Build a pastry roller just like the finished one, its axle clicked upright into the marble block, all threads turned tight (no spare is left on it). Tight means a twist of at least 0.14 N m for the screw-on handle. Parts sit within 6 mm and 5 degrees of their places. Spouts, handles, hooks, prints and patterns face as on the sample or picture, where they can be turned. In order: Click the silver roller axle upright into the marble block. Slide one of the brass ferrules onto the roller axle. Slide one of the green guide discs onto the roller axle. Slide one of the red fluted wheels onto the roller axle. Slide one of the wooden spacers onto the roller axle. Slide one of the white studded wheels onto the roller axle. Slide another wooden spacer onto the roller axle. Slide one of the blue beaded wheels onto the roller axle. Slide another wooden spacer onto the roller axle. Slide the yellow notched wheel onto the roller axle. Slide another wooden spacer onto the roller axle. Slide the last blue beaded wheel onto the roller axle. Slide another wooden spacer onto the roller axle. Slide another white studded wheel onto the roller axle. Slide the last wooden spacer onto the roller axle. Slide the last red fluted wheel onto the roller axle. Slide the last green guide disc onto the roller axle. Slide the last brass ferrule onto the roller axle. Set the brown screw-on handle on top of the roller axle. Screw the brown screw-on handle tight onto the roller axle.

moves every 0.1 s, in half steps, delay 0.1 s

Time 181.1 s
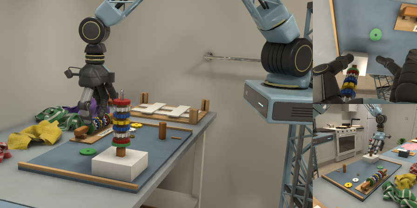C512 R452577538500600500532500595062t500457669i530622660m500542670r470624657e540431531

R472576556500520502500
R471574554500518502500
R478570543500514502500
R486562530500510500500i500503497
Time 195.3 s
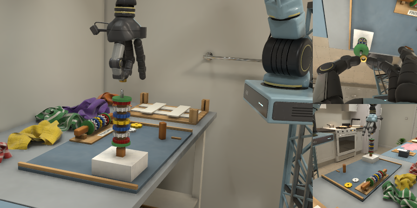C512 R476540519500600500524500597014t500477658i530600673m500514660r470600674e573410536

R500514498
R500506502
hold
hold
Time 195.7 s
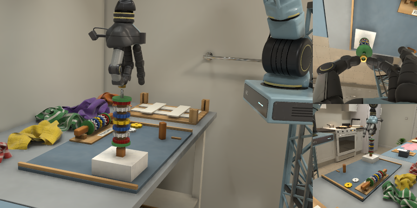C512 R476543517500600500523500597014t500477658i530600673m500514660r470600674e571411534

R500502502
R499504504
R498510502
R500514500
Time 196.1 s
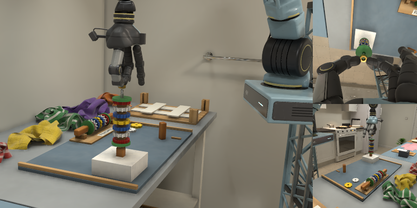C512 R476544518500600500523500597014t500477658i530600673m500514660r470600674e571411534

R500518500
R500520502
R500526502
R502526500
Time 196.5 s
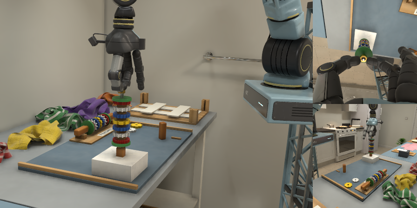C512 R476548518500600500523500597014t500477658i530600673m500514660r470600674e569412533

R502516500
hold
hold
Rt500502499m500497499
